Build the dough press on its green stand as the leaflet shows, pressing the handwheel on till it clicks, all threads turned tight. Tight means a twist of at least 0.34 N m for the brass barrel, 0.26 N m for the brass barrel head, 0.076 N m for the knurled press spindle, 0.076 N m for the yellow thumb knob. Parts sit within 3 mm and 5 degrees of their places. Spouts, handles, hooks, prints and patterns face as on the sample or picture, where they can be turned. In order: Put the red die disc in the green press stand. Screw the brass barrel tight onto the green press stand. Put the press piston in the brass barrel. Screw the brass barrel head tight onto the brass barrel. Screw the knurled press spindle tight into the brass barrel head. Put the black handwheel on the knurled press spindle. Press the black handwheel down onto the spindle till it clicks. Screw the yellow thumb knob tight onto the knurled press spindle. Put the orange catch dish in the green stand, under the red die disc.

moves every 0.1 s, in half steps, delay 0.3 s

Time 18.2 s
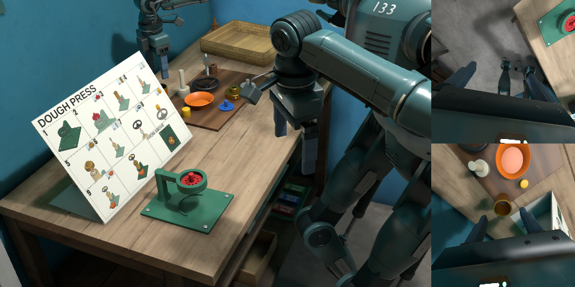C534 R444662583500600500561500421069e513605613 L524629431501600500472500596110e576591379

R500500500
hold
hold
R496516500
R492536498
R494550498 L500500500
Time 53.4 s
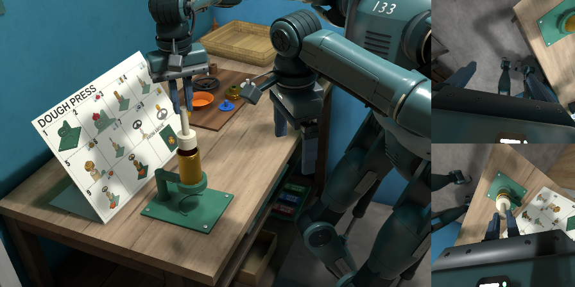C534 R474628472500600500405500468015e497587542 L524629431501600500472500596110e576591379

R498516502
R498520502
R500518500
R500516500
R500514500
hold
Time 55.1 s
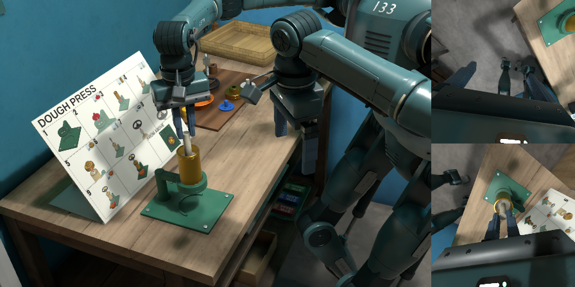C534 R473645472501600500405500468015e496596544 L524629431501600500472500596110e576591379

R500518500
hold
R500502500
hold
hold
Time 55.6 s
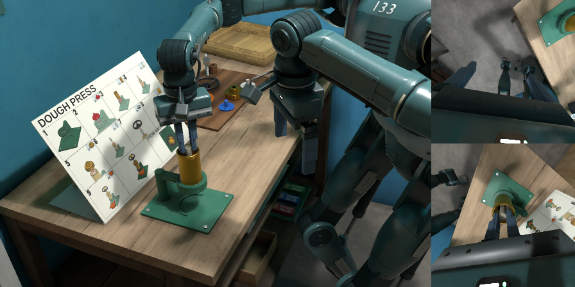C534 R473653472500600500405500468015e496599544 L524629431501600500472500596110e576591379

R500502500500500500510
R500502500500500500505
hold
R504502502502500498500
R504494502
R504480502
R502464502
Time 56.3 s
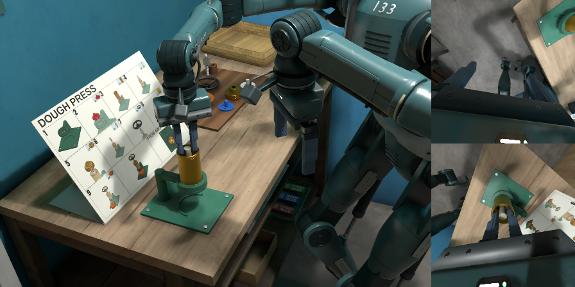C534 R473653472499600499405499468020e496599544 L524630430501600500472500596110e576591379

R500454502
R500460508500494500500
R500468522500486500500
R499482538500478500540
R497492548500470500540
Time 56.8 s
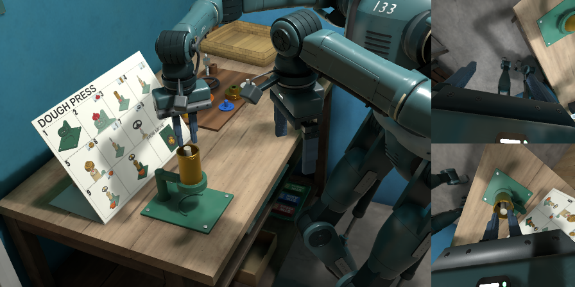C534 R473647472500600500405500468020e496597544 L524629431501600500472500596110e576591379

R497504564500460500540
R497512586500448498540
R495520606502438498539
R494526618502430500500
R496530622502426500500
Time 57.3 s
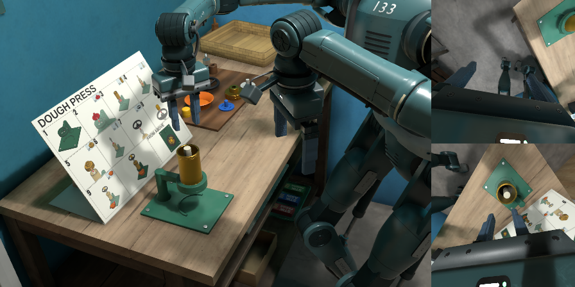C534 R473643482500600500415499448041e494595555 L524630430501600500472500596110e576591379

R500532624500424500500
R504532624502422498500
R508534624502422498500
R512532622502422500500
R518534622502422500500
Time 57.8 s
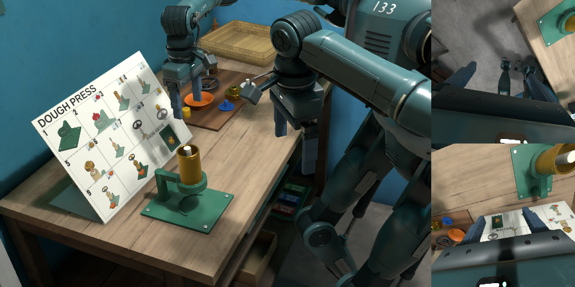C534 R472649512500600500460499408080e496599583 L524629431501600500472500596110e577591379

R524532622502422500500
R530532620502422498500
R536532619502422498500
R542534617500422498500
R546532617500424500500
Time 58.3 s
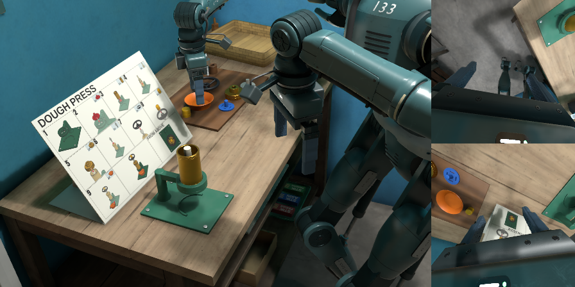C534 R476658544500600500528500404080e511602611 L524629431501600500472500596110e577591379

R550532615502424500500
R552532613502424498500
R552534613502424498500
R547536605500430500500
R543540591500438500500e576488523
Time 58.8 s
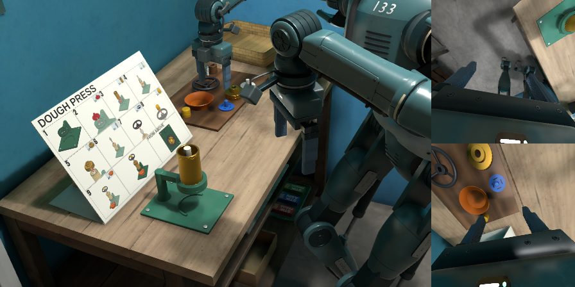C534 R487666574500600500582500443080e535601631 L524629431501600500472500596110e577591379

R531542564502454498500
R516538534502474500500
R506528514500490500500
R502514504
hold
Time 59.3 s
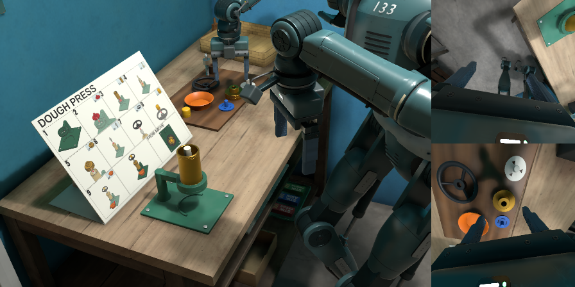C534 R498676598500600500600500497080e557598638 L524629431501600500472500596110e576591379

hold
hold
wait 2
R500514500
R500528500
R500538500
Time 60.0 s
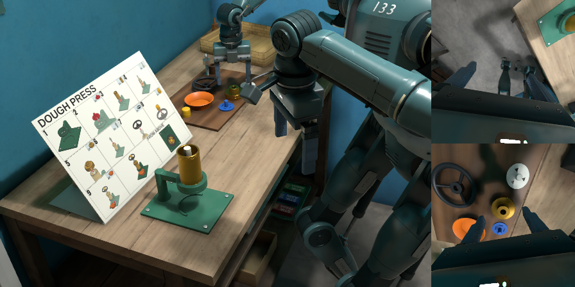C534 R499680600500600500600500501080e558597639 L524629431501600500472500596110e576591379

R500538498
R502532500
R502524500
R500514500
hold
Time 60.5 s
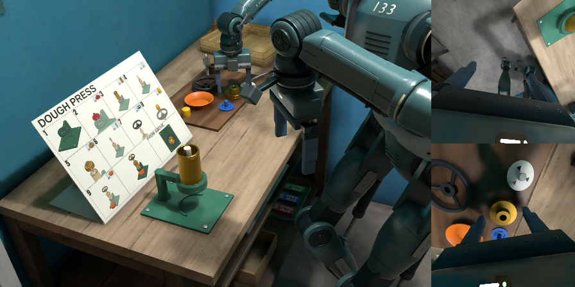C534 R499688600500600500600500501080e555598638 L524629431501600500472500596110e576591379

hold
R500500500500500500460
R500500500500500500460
R500500500500500500460
R500500500500498500460
R500500500500498500460
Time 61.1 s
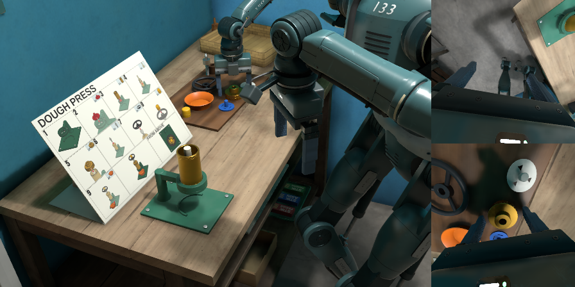C534 R499690600500600500600500501080e553599638 L524629431501600500472500596110e576591379

R500500500500500500490
R500500500500500500490
R500500500500500500490
hold
hold
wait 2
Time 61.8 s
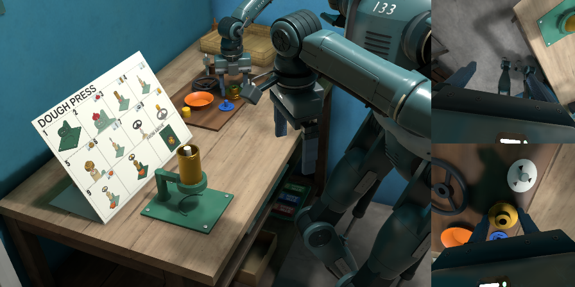C534 R499690600500600500600500501059e553599638 L524629431501600500472500596110e576591379

R500482500
R498462496500498500500
R494438478500488500500
R491424454500476500500
R485424426500458500500
R479434404500444500500
R476446388500434500500
R474454382500432500500
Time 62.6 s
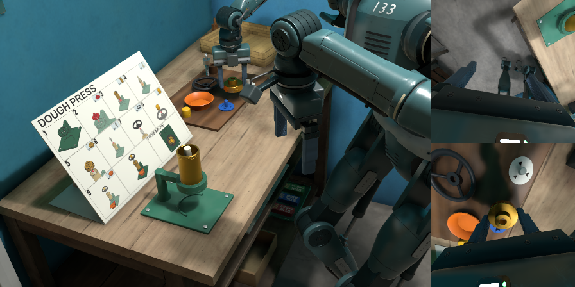C534 R498679596500600500600500510059e555598638 L524629431501600500472500596110e576591379

R476460380500430500500e395512451
R476462378500430500500e395506441
R476462380500430500500e397502429
R476464380500430500500e401498419
R476462378500430500500
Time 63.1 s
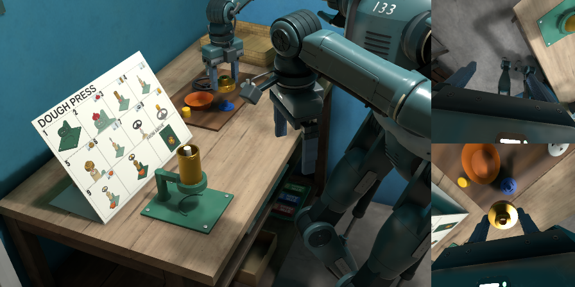C534 R492666568500600500578500562059e534602630 L524629431501600500472501596110e576591379

R476462378500430500500
R476462378498428500500
R476464380498428500500
R476464380500430500500
R476462380500430500500
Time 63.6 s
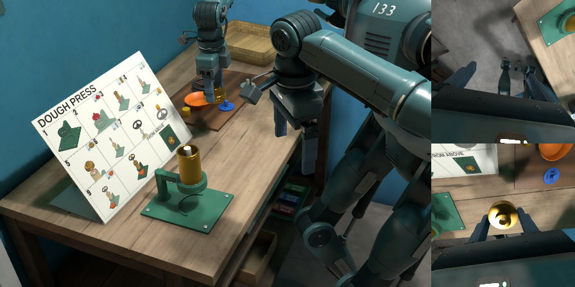C534 R486656537500600501526499597059e509601608 L524629431501600500472501596110e576591379

R476462380500428500500
R478462380500428502500
R478464380500430502500
R476466382498430502500
R478474390498434500500
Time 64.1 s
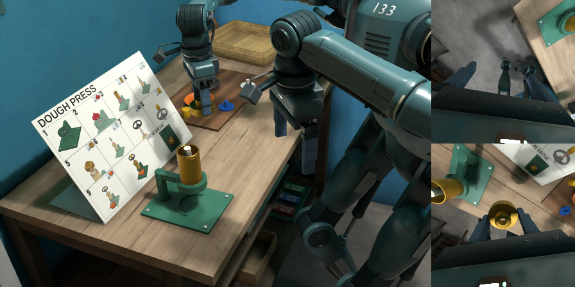C534 R480647506501600501463500593059e495598579 L524629431501600500472501596110e576591379

R479482406500442500500
R485498436500462502500
R490514466500480502500
R496516490
R498506500500498500500
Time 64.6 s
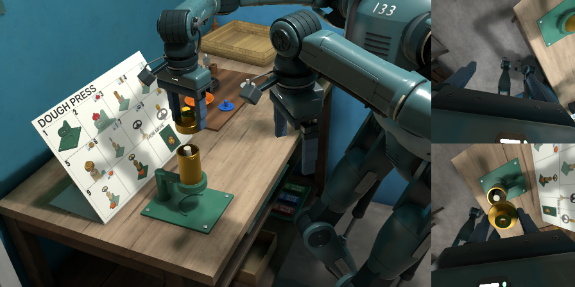C534 R475640476501600500417501556059e495594548 L524630430501600500472501596110e576591379

hold
hold
hold
R500510500
R500524498
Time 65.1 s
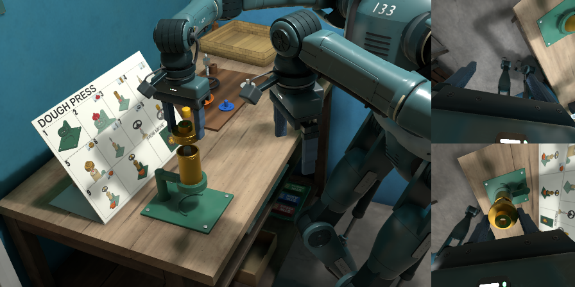C534 R474642472500600501412500548059e496595543 L524629431501600500472500596110e576591379

R500532500
R500530500
R500524500
R500518500
R500514500
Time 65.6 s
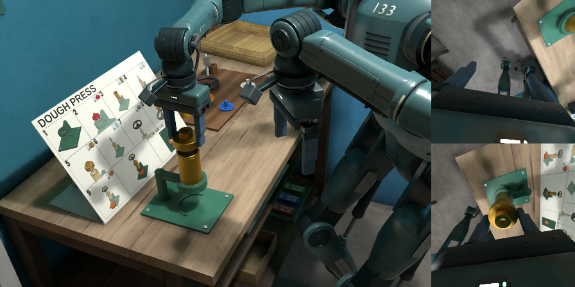C534 R473647472500600501412500548059e496597543 L524630430501600500472500596110e576591379

R500512500498508500500
R502506500498546500500
R500504500500588500500
R500504500500610500500
R500504500500616500500
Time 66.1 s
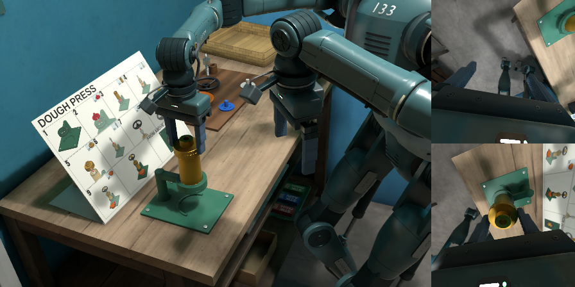C534 R473652472500600500415500552059e496599544 L524629431501600500472500596110e576591379

R500504502498618500500
R500504502498616500500
R500504502498616500500
R500504502498618500500
R500504502498618500500
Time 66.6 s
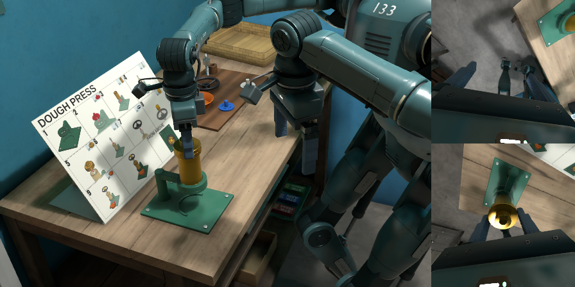C534 R473652472500600500496500600059e496600543 L524630430501600500472500596110e576591379

R500504504498616500500
R500504504498616502500
R502504504498618502500
R502504504500616502500
R502504504500616502500
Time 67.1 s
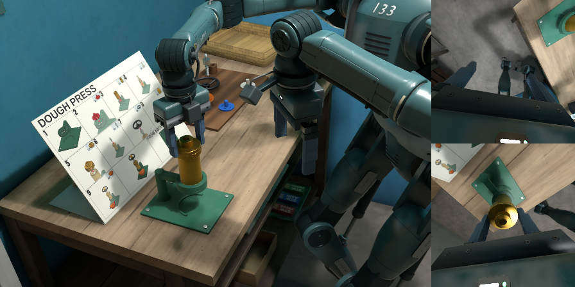C534 R473652471501600500584499555059e496600543 L524630430501600500472500596110e576591379

R502504504500616502500
R502504504500616500500
R504504504500616500500
R504504504500618500500
R504504504500618498500
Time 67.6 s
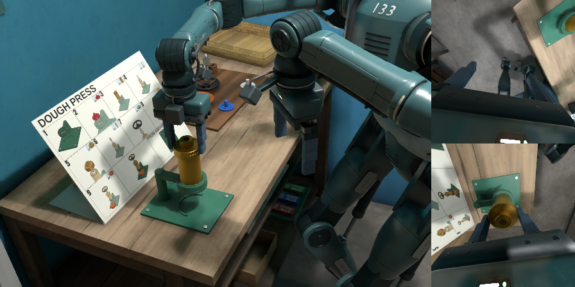C534 R473652471500600499590500456059e496601544 L524630430501600500472500596110e576591379

R504504502500616498500
R504504502500616498500
R504504502498616498500
R504504502498618498500e498498500
R504504502498616498500
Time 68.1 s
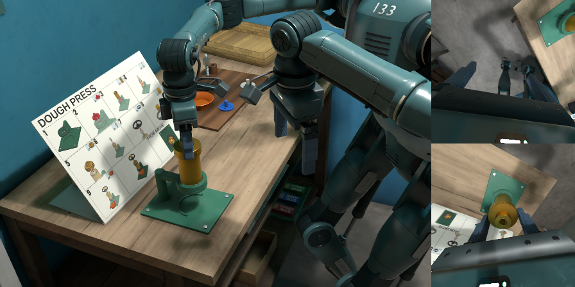C534 R473652472499600500508500400059e496601544 L524630430501600500472500596110e576591379

R504504500498616500500
R504504500498618500500
R504504500498618500500
R502504500498608502500
R502504500498570502500
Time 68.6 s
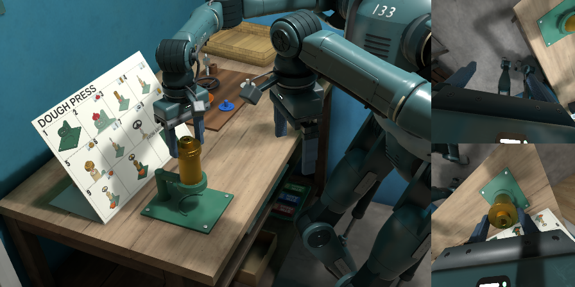C534 R473652472500600501418501443059e496601543 L524629431501600500472500596110e576592379

hold
R502504500500506502500
hold
hold
R502504500500498500511
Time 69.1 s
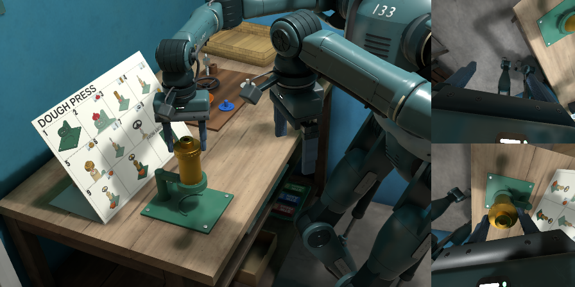C534 R473652472500600500400500501059e496601544 L524629431501600500472500596110e576592379

hold
hold
R498502500500500502500
R498500500500492502500
R500500500500454500500
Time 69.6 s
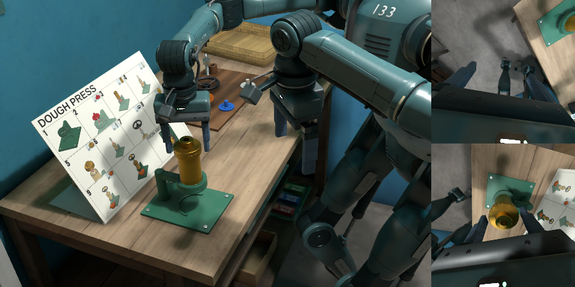C534 R474653472501600500400501502070e496601544 L524630431501600500472500596110e576592379

R500500500502412500500
R500500500502388500500
R500498500500384500500
R500498500500382500500
R500500500500382500500
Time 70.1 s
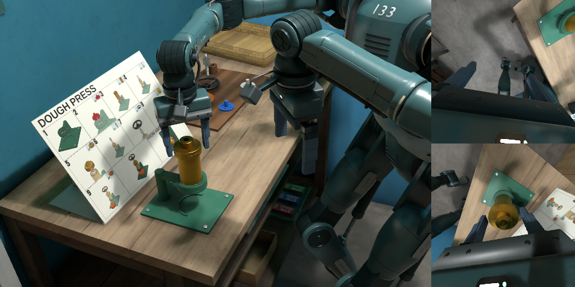C534 R473653472500600500408500462070e496601544 L524629431501600500472500596110e576592379

R500500500500384500500
R500500500500384500500
R500500500502384500500
R500500500502382500500
R500498500500384500500
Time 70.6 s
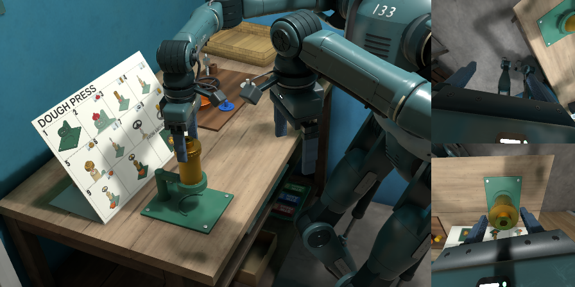C534 R473653472500600500487500401070e496601544 L524629430501600500472500596110e576592379

R500498500500384500500
R500500500500382500500
R500500500502382500500
R500500500502384500500
R500500500500384500500
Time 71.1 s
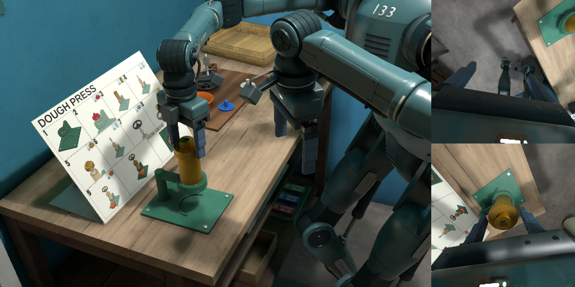C534 R473652472500600500579500438070e496600544 L524629431501600500472500596110e576592379

R500500500500382500500
R500500500502384500500
R500500500502384500500
R500500500502382498500
R500500502500382498500
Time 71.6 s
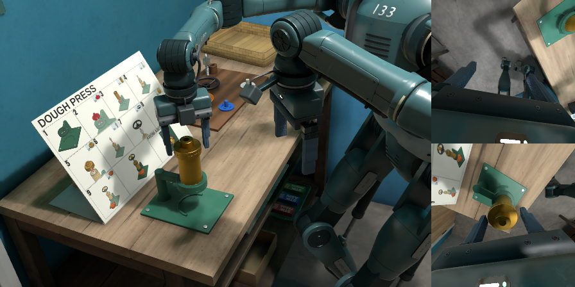C534 R473652472500600500593500537070e496600544 L524629431501600500472500596110e576592379

R500500500500382500500
R500500500500384500500
R500500500502384500500
R500498500502384500500
R500498500500384500500
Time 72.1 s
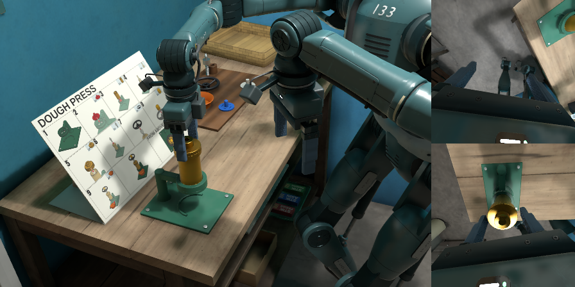C534 R473652472500600500515500599070e496600544 L524629431501600500472500596110e576592379

R500500500500384500500
R500500500500390500500
R500500500502428500500
hold
R500500500500496500500
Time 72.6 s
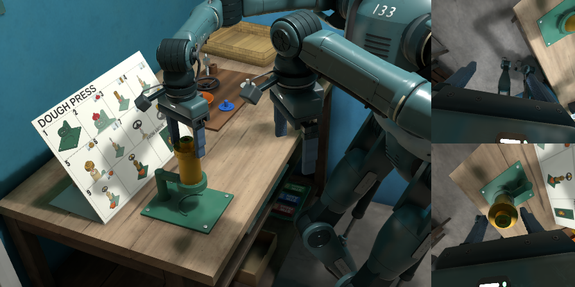C534 R473652472500600500423500564070e496599544 L524629431501600500472500596110e576592379

R500500500500500500460
R500500500500500500460
R500500500500500500460
R500500500500500500460
R500500500500508500490
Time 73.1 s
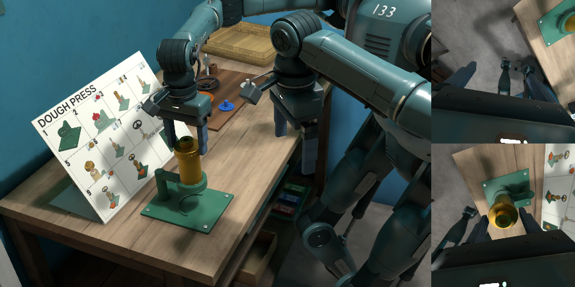C534 R473652472500600500411500545062e496599544 L524629431501600500472500596110e576592379

R500500500500546500490
R500500500498590500490
R500500500498612500500
R500500500498616500500
R500500500498616500500
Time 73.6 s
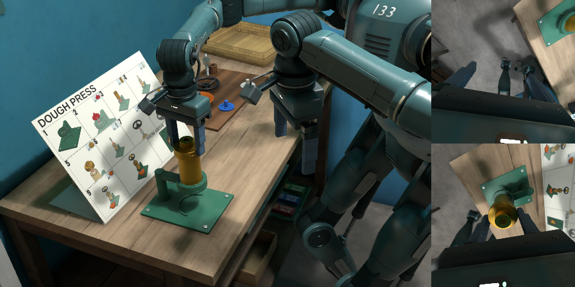C534 R473652472500600500422500563059e496599544 L524629431501600500472500596110e576592379

R500500500498618500500
R500500500498618500500
R500500502498616502500
R500500502498616502500
R500500502498616502500
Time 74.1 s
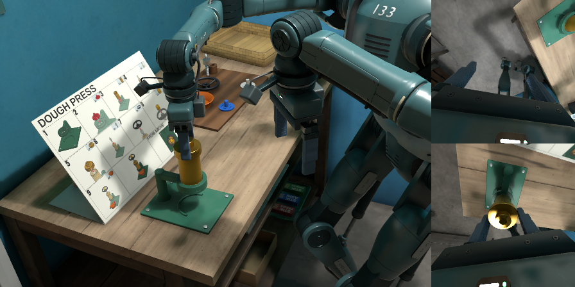C534 R473652472500600501515499599059e496599543 L524630430501600500472500596110e576592379

R500500502498618502500
R500500502498616502500
R500500504498618502500
R502500504500618504500
R502500504500618502500
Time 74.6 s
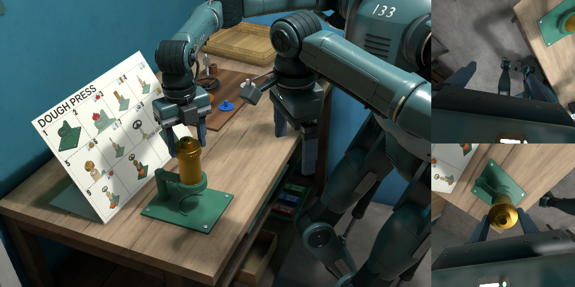C534 R473652471501600501593499538059e496600543 L524630430501600500472500596110e576592379

R502500504500616502500
R502500504502616502500
R502500504502616500500
R504500504502616500500
R504500502500616500500
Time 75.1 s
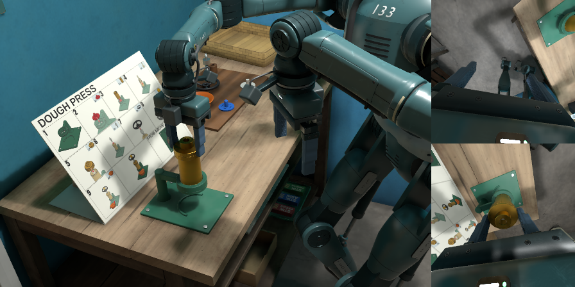C534 R473653471500600499579499439059e496600544 L524630430501600500472500596110e576592379

R504500502500618500500
R504500502500618500500
R504500502500616498500
R504500502498616500500
R504500500498618500500
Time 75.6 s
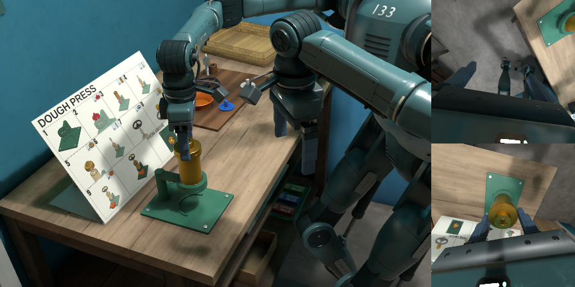C534 R473653472499600500487500401059e496600544 L524630430501600500472500596110e576592379

R504500500498616500500
R504500500498616500500
R502500500498610500500
R502500500498570502500
R502500500498528502500
